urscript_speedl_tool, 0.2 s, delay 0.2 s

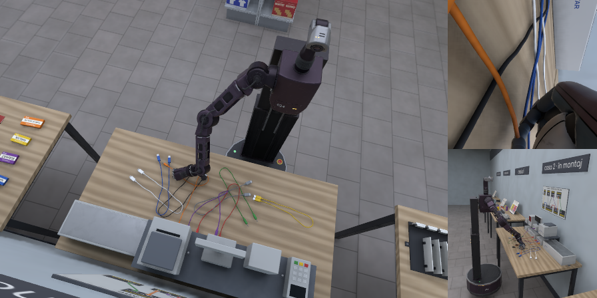R -183 1400 514, -47 70 54, -76 0 -65, 0, tips 15 30 90, 17 39 90, 6 37 53, -8 35 47, -18 34 43. Base. Camera 2210, 5 90 43, 100 -6 0

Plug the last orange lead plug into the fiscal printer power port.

speedl(in_tool([0.013, -0.058, -0.006, 0.00, 0.06, -0.01]), a=5)
rq_move(255)
set_thumb([0.010, 0.025, -0.024])
set_index([0.010, -0.015, -0.024])
set_middle([0.000, 0.000, 0.000])
set_ring([0.000, 0.000, 0.000])
set_little([0.000, 0.000, 0.000])
set_base([0.000, 0.000, 0.00])
